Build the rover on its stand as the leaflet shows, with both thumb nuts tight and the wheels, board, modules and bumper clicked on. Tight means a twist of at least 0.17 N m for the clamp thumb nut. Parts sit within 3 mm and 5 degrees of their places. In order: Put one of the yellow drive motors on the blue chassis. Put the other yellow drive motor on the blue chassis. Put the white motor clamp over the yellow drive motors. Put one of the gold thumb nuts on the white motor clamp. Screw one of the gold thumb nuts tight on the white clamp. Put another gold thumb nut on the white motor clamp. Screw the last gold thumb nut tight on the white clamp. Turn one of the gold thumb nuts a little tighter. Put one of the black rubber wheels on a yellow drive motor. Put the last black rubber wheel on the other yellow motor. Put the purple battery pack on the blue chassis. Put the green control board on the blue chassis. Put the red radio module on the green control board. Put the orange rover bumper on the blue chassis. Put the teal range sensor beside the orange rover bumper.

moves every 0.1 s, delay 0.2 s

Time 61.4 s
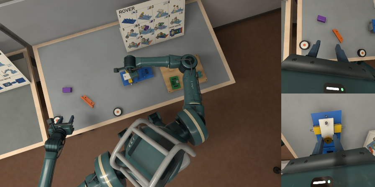C580 R488782331501600500448500585031e562728329 L399761262496579562600500508050e399709153

R500500500499443500500
R500499500499443501500
R500500500499444501500
R500500500499443500500
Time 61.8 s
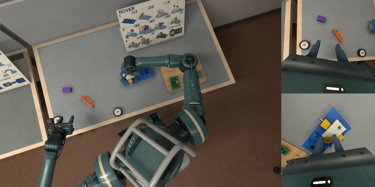C580 R488782331501600500402501518031e562726329 L399761262496579562600500508050e399709153

R500500500500443500500
R500500500500443500500
R500500500499444500500
R499500500499447500500
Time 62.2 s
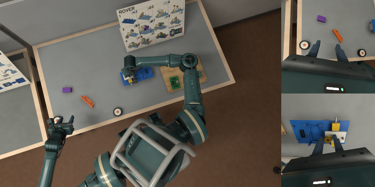C580 R488782331500600500428500431031e562725329 L399761262496579562600500508050e399709153

R500500500500466500500
hold
hold
R500500500500500500483
